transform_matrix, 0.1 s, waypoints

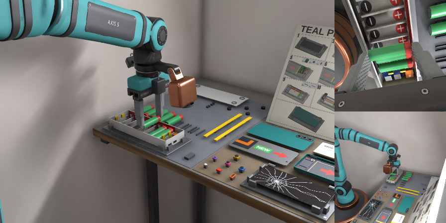R 588 -216 866, 0 0 -100, 82 -58 0, 64. Camera -405 -367 1337, 90 10 -41, 10 -100 -2
matrix: 0.575 0.818 -0.001 0.588 0.818 -0.575 -0.002 -0.216 -0.002 0.000 -1.000 0.866; gripper: 0.064

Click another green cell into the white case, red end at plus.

matrix: 0.575 0.818 0.002 0.588 0.818 -0.575 -0.005 -0.216 -0.003 0.005 -1.000 0.852; gripper: 0.055
